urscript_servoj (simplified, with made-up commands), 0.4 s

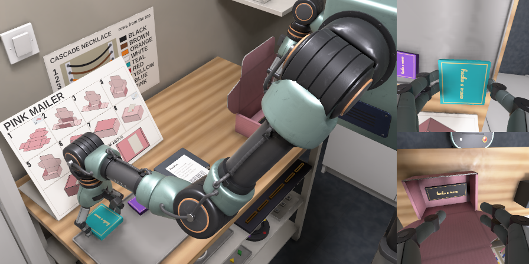R joints -1 10 126 20 -113 -80, 411 -229 210, 17 15 -97, -2 99 15, 57, tips 0 -37 146, 12 37 147, -12 37 147. L joints 18 20 70 19 -89 -92, 508 397 62, 0 1 -100, -8 100 0, 72, tips 0 46 145, 12 -43 146, -12 -43 147. Torso joints 854. Base. Camera -129 722 927, 51 -56 -65, -74 -67 -1
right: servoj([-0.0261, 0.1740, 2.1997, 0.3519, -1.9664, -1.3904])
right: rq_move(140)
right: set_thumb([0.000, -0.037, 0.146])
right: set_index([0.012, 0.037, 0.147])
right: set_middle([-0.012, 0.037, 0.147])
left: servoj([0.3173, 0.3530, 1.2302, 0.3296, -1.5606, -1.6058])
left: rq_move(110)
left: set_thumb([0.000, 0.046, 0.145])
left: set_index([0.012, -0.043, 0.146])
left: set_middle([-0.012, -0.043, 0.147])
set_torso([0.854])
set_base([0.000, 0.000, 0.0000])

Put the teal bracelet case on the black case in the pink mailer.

right: servoj([-0.0256, 0.1753, 2.1986, 0.3532, -1.9658, -1.3898])
right: set_index([0.012, 0.036, 0.147])
right: set_middle([-0.012, 0.036, 0.146])
left: servoj([0.2340, 0.2696, 1.5809, 0.2648, -1.8154, -1.4156])
left: rq_move(140)
left: set_thumb([0.000, 0.029, 0.144])
left: set_index([0.012, -0.030, 0.145])
left: set_middle([-0.012, -0.029, 0.146])
